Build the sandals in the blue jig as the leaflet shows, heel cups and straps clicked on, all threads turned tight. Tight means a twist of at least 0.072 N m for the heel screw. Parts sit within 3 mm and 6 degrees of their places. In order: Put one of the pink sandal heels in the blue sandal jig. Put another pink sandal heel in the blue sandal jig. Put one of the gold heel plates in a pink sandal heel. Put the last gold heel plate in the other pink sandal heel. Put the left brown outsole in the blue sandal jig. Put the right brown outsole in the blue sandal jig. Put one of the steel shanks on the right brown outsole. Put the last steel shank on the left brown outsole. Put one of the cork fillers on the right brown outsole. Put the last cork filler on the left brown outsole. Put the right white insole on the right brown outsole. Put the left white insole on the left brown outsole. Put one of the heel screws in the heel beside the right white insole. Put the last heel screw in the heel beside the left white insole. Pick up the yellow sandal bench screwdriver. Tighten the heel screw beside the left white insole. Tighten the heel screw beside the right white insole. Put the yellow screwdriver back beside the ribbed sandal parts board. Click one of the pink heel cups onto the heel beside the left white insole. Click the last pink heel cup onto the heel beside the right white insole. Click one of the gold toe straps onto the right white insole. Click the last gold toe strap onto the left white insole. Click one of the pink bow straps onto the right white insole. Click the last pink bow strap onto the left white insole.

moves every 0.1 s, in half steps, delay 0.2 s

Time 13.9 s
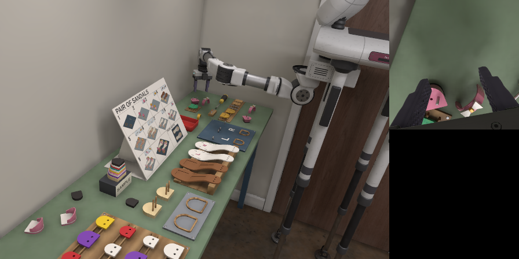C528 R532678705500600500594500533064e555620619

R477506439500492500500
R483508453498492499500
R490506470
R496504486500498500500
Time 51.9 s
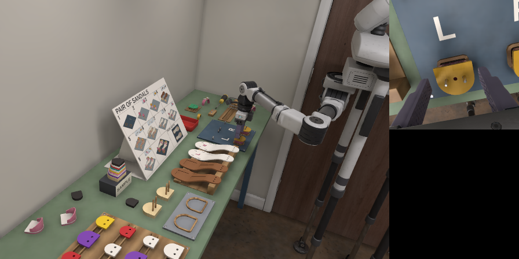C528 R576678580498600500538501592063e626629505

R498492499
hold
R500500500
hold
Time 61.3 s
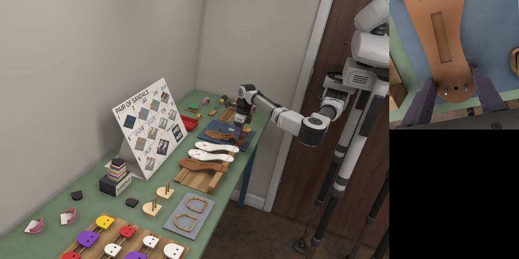C528 R575683580499600500538500592048e625630506

R500504500498500499510
R500504500498500499509
hold
R500502500
R500496500
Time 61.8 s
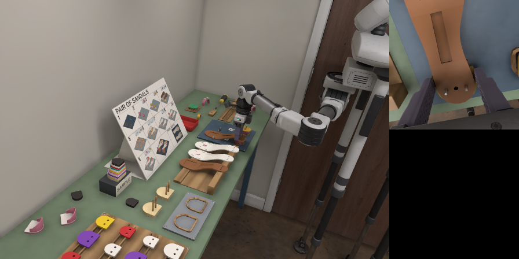C528 R575684580499600500538500592058e625630506

R500486500500500500500
R496472493
R489460474e511476493
R479460450e524472482
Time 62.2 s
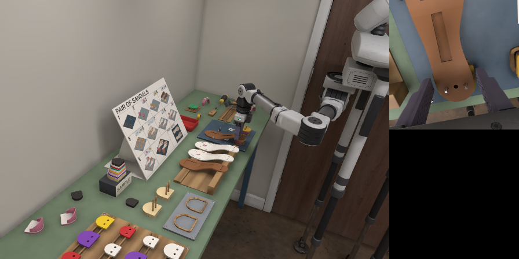C528 R575682580500600500538500592057e625630506

R469474424e534484479
R461488407e541496475
R459494398e537496480
R459498398e532498483
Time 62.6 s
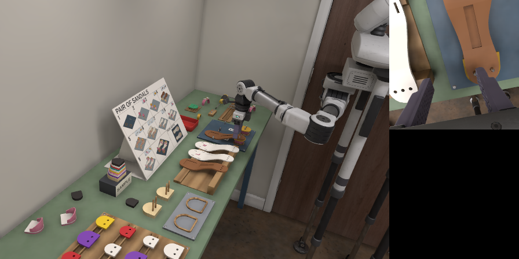C528 R570675568499600500538500592057e630626503

R457496399e527494485
R459500400e522502490
R459496400e515496492
R459496398e506494493
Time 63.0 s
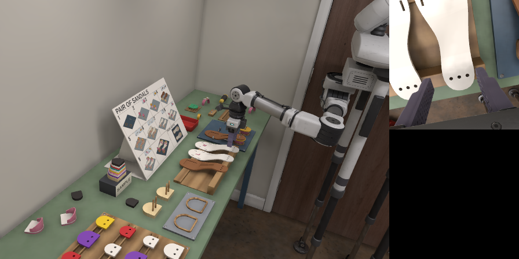C528 R562674546500600500538500592057e637625499

R459498398e502494499
R460498403e496494501
R462502411e491498503
R469506428e488500505
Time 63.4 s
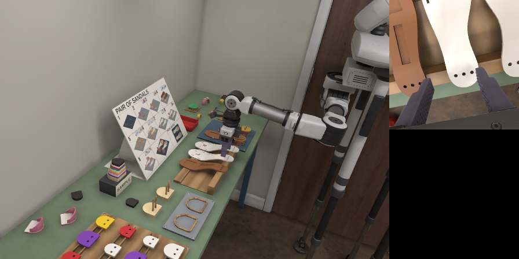C528 R553673525500600500538500592057e638624498

R480510454
R490510478
R496508493500502500500
R499504498
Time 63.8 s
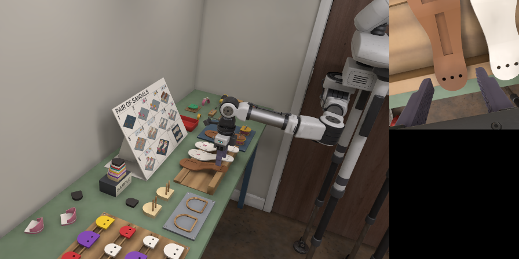C528 R548675511499600500538500592057e636624499

hold
hold
R501508498499498502495
R501516498
R500524500
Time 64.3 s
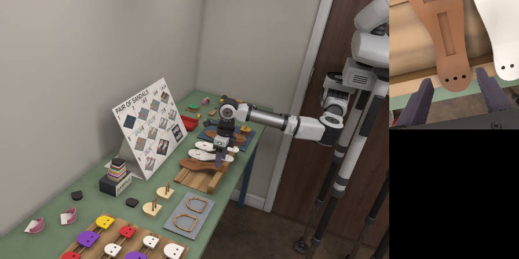C528 R547675511499600500539500592057e636625499

R500528500
R500524500
R500516500
R500508500
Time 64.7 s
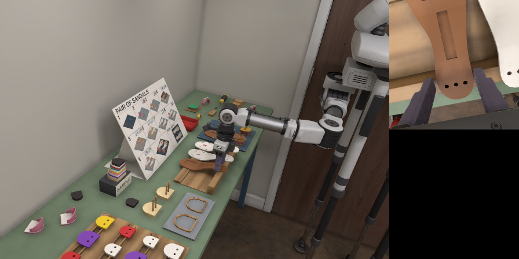C528 R547681510499600500538501592052e637628499

hold
hold
R500500500500500500489
hold
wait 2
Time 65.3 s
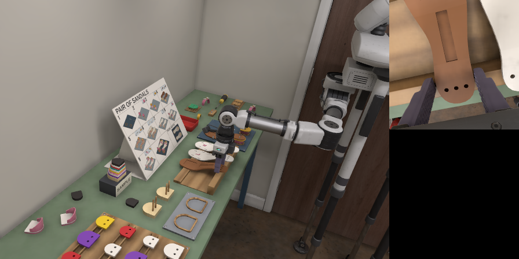C528 R547682510499600500538501592052e637629499

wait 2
R500498500
R500490500500500500490
R499476502
R501452504e498470499
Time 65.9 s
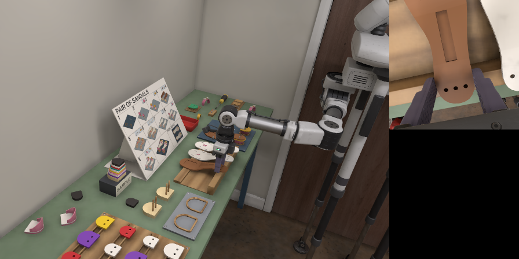C528 R547682510499600500538501592048e637629499

R505434512
R518442543
R530464574
R537482592e512490495
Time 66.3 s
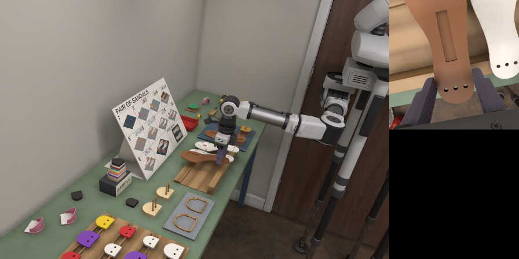C528 R548671513498600500538501592048e637624499

R540494596e505496497
R540498597
R539498599e495500503
R539502599e491502503
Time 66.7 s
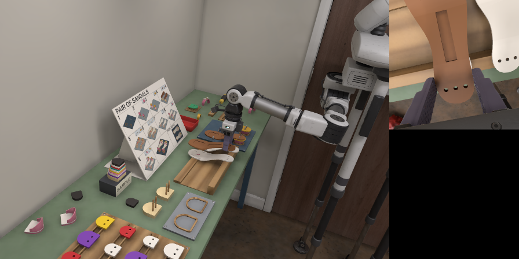C528 R556668532499600499538501592048e639622498

R538498597e485498508
R538496597e478498510
R540500597e470500516
R540496597e468492517
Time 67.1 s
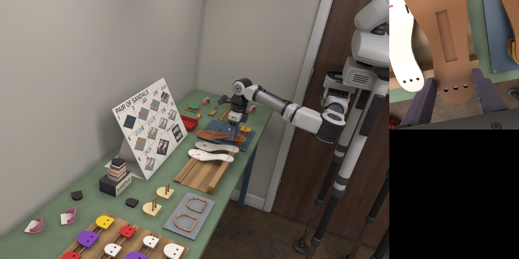C528 R564668553498600500538501592048e636622499

R540502596e462496522
R540498597e457494527
R540500597e453494530
R540498597
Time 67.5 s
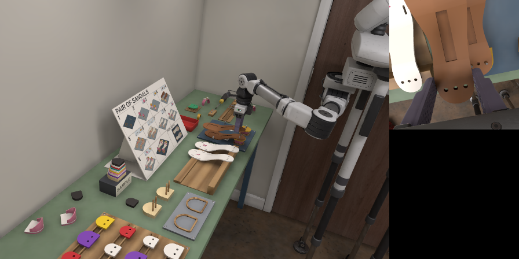C528 R573668574499600500538501592048e629621503

R538500597
R538504595
R536512588e448496549
R527526564
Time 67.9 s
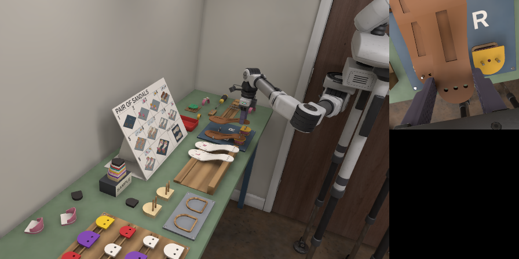C528 R581668594499600500538501592048e618620511

R515538534
R505536512
R501526502
R500514500
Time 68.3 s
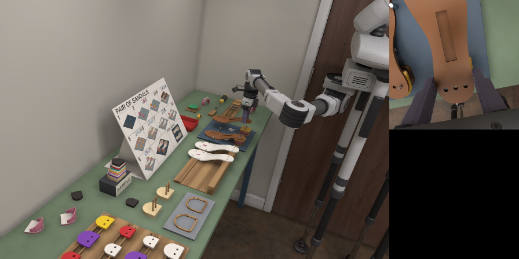C528 R586674606499600500538500592048e610621519

R500506500
R498502499
hold
R500500500
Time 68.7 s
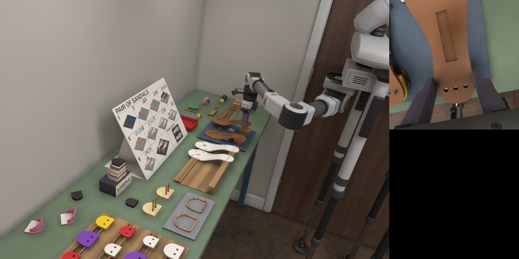C528 R586677606499600501538500592048e609623519

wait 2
R501504498500498500500
R502508499
R504512499
R502512501
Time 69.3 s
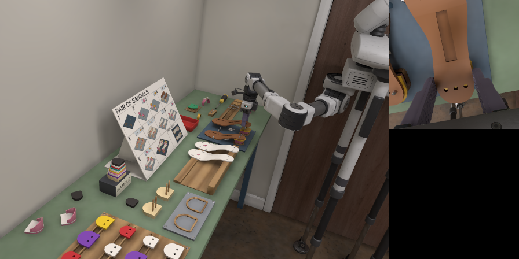C528 R586678606499600500538500593048e609623519

R500512500
R500510500
R500510500
R500512500
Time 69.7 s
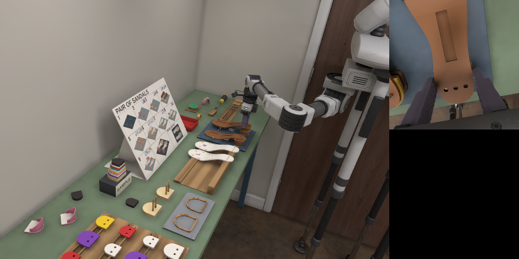C528 R586680606499600500538500593048e610625519

R500512500
R500512500
R500512500
R500508500
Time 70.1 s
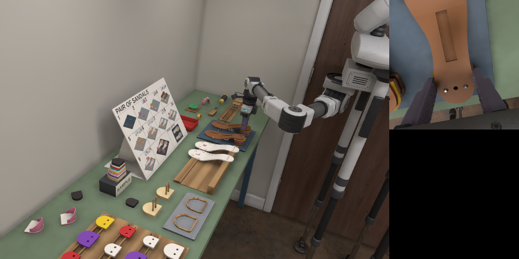C528 R586683606499600501538500593048e610626519

hold
R500500500
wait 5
R500500500500500500510
R500500500500500500509
hold
hold
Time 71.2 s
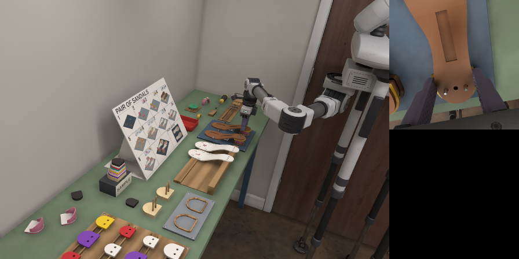C528 R586684606499600501538500593048e610627519

R500496500
R500488500
R500474500
R500462500
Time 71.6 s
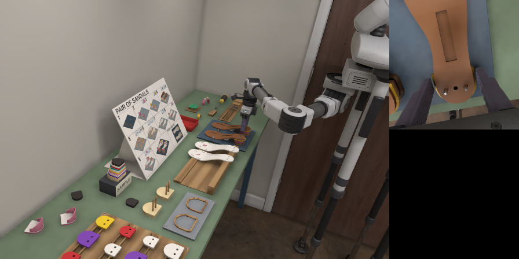C528 R586683606499600501538500593057e610627519

R500460500
R500468500
R500482500
hold
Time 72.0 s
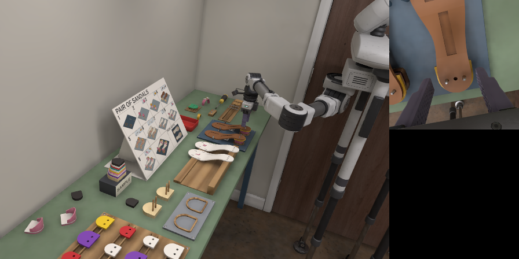C528 R586677606499600501538500593057e610624519

hold
hold
R498492506500500500467
R498488514
R499490539
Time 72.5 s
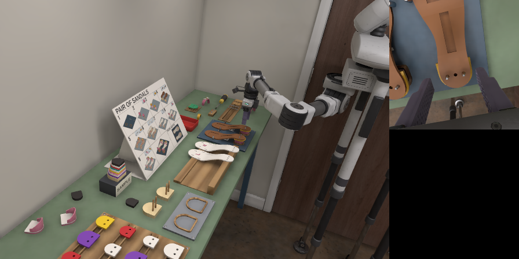C528 R586674606499600501538500593057e610623519

R498496564e456490556
R496500584e447490574
R495504594499500502500e446492584
R495506601e447498593
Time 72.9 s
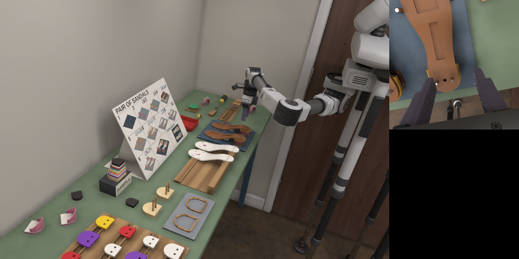C528 R586672614499600500538500593043e604621526

R494504603e454494599
R497506601e461498595
R497506601e468500601
R495502601e474496601
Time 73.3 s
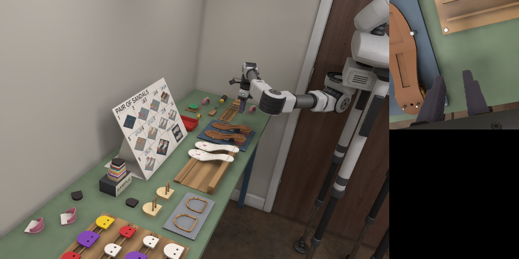C528 R585673635499600500538500593024e593620546

R495504601e480500603
R495504601e485504598
R497506601499502502500e492504598
R495508601e498504598
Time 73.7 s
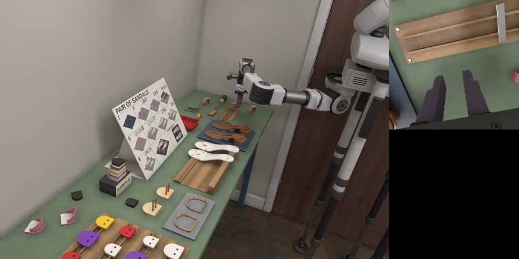C528 R584674656499600500538500593024e587619567

R494512598e504502597
R496522584
R498532564
R497530537
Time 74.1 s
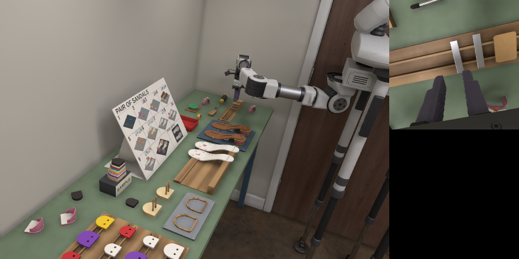C528 R582675678499600499538501592024e586620589

R498524514
R499514504
R499506502
R500502500
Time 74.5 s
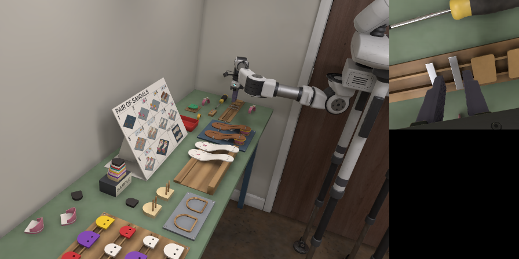C528 R582681687499600500538501592024e587624598

hold
hold
hold
R502508501
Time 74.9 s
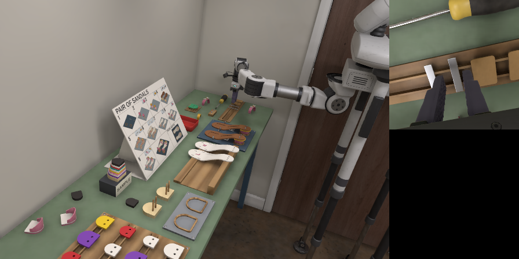C528 R582682687499600500538500592024e587624598

R502518501502500501500
R502524501
R502526501
R502522501
R500516500e500502500
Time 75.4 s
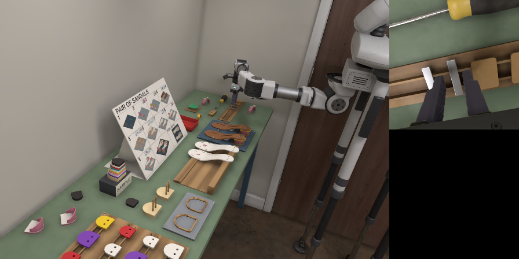C528 R582685687499600501538500592024e587626597

hold
hold
hold
R500504500500500500485
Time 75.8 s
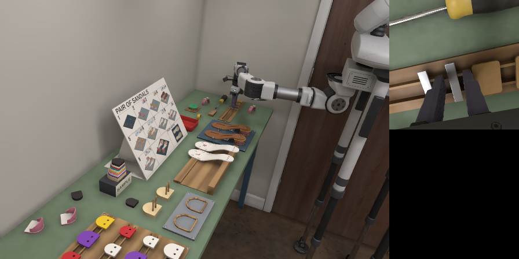C528 R583688687499600501538500592024e587627597

hold
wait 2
R499504498498500499500
hold
R499496498498500499497
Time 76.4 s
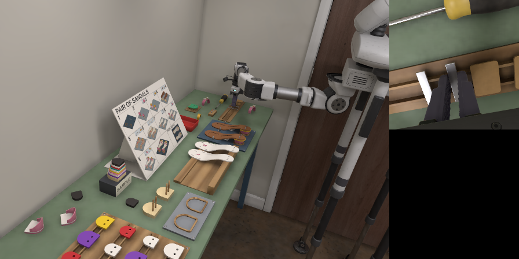C528 R583688688499600502538499592011e587627597

R499484498
R497462495
R497438489
R494434465497500495500e496466472
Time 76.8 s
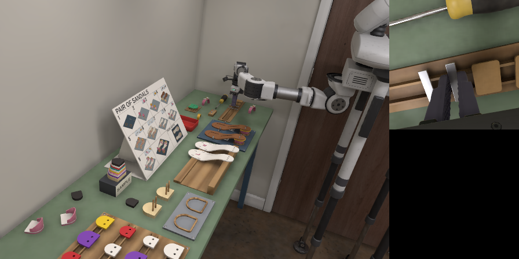C528 R582687687499600501538500592011e587627597

R488456428495500488500e492478441
R482478399494500486500e492492416
R481490390494500484500e495502405
R481494390494500484500e500506410
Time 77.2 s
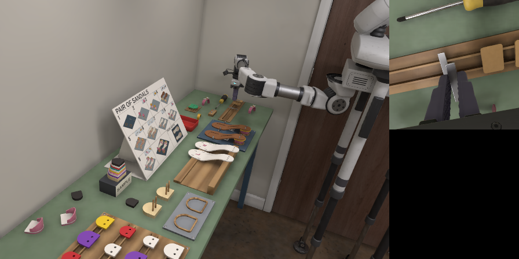C528 R581676679503600499538500592011e586621591

R481498390492500485500e504510416
R481498390492500485500e509508415
R483498390493500483500
R481496390494500484500
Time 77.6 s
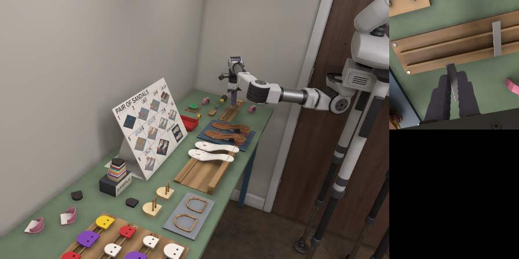C528 R577674656513599495538500592011e586622571

R481498390492500485500
R481498390492500485500
R482504392494500486500
R485520412495500488500
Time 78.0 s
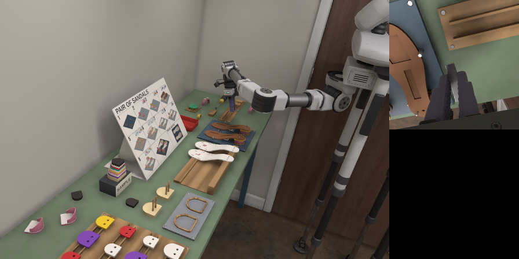C528 R573674632524597490538500592011e590624554

R491542447496500493500
R499548477
R505538491
R505522497
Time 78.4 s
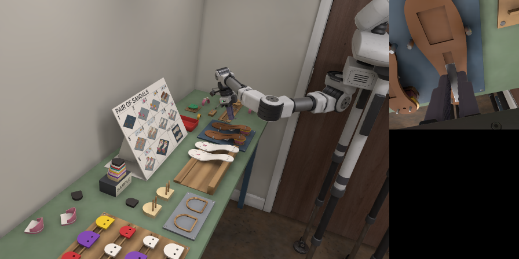C528 R570678614532594487538499592011e594628543

R504510499
R502504501
hold
hold
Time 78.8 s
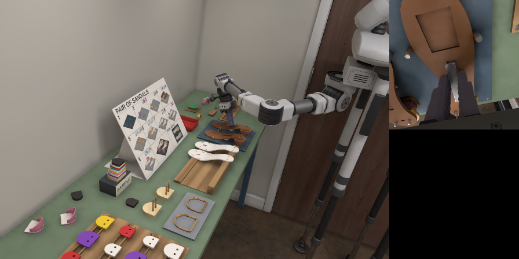C528 R571684613532594487539500592011e595631542

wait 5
R502502501
R506506502e501494498
R508508500e501490496
R507508498e502488494
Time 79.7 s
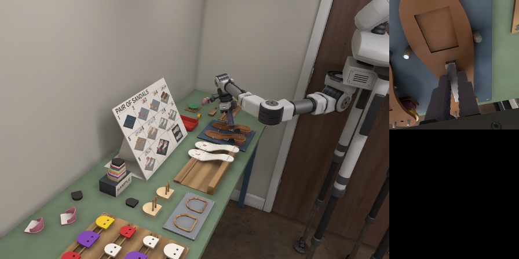C528 R571684613532594487538500592011e595632542

R505510497e501488496
R502508499e498488501
hold
hold
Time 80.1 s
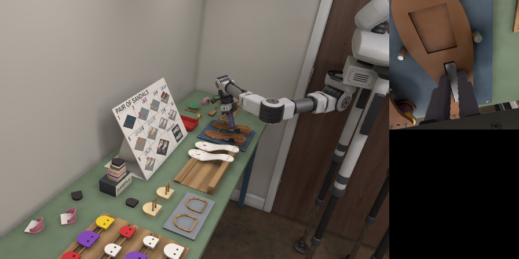C528 R573686613532594487538500592011e595629541

R500500500
R500500500
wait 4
R500500500500500500513
hold
hold
hold
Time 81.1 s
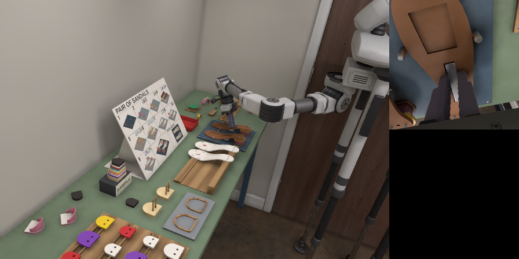C528 R573686613532594487538500592011e595628541

hold
hold
R498496501
R493486502e496478507
R494468507e494454507
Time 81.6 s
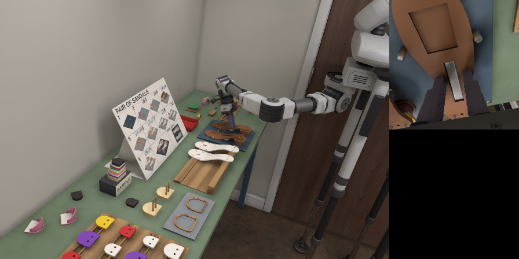C528 R573686613532594487538500592024e595628541

R496446513501498502500e497424510
R501448538502498507500e493428523
R507468573503500511500e484458545
R513486598506502514500e478486560
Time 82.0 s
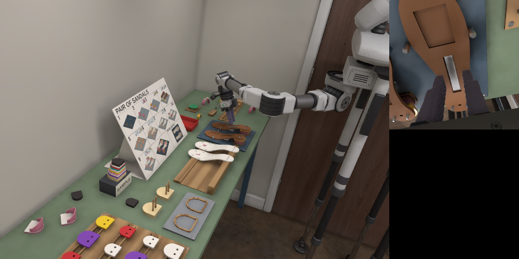C528 R572680614532594487538500592024e594619543

R513496604506500514500e479494565
R513500604508500515500e480498567
R512500606507500517500e483496572
R512502606507500517500e486492575
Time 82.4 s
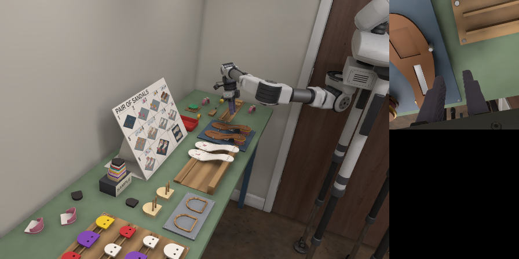C528 R574675633523597490538500592024e590613554

R513502604507500517500e487508578
R513500604507500517500
R515502605508500515500
R511512595506500514500
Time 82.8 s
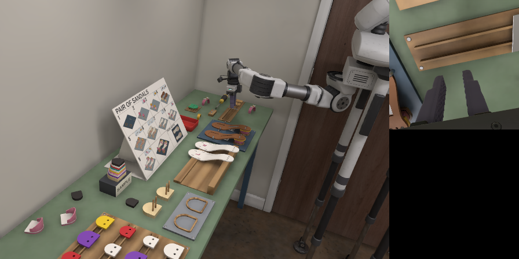C528 R576675655511599495538500592024e587613570

R510526578504502514500
R507534554503502509500e503508547
R503528526
R500518506
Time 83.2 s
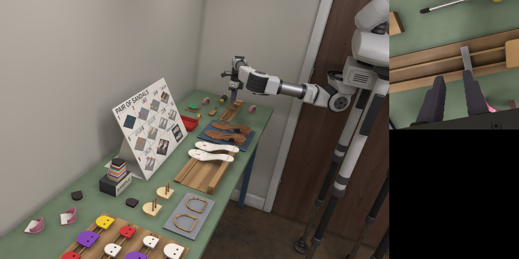C528 R579678675501600499539501592024e586615586

R500510500
hold
R500502500
hold
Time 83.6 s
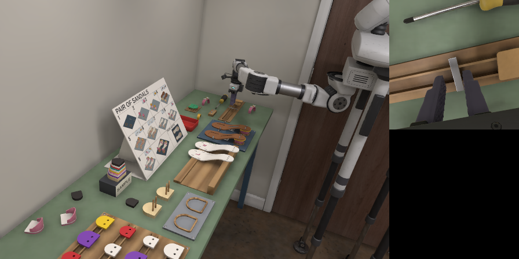C528 R579682678499600500539500592024e586617589

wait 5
R502508499502498501500
R504516499
R502524501
R502526501
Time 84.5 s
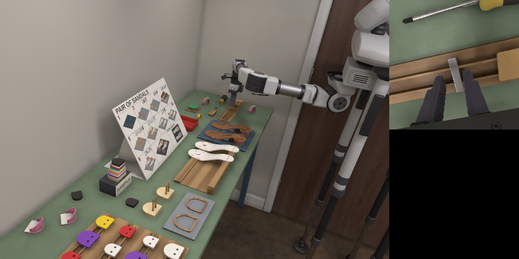C528 R579683678499600500538500592024e586617589

R502522501
R500516500
hold
hold
